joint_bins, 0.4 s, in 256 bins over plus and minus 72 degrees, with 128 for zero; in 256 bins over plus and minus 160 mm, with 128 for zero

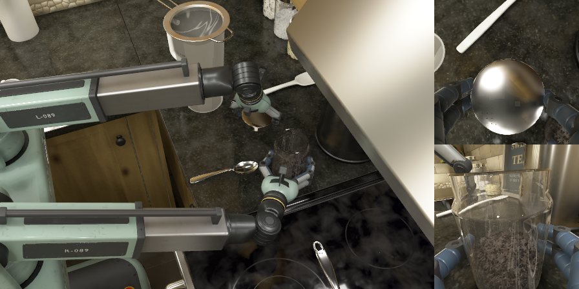R joints 10 72 161 89 -58 -15, 748 -77 43, 63 76 -18, 77 -64 0, 84, tips 0 -52 145, 12 48 147, -12 49 146. L joints -17 94 208 -22 -84 152, 714 67 87, 26 31 -91, 71 -70 -4, 83, tips 0 53 145, 12 -47 147, -12 -47 147. Torso joints 674. Camera 354 -750 1045, 18 61 -77, 94 -34 -5

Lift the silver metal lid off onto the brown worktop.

128 128 128 128 128 128 140 128 128 128 128 128 128 128 128 128 129 119 123 128 136 130 137 128 128 128 128 128 128 128 127 128 128
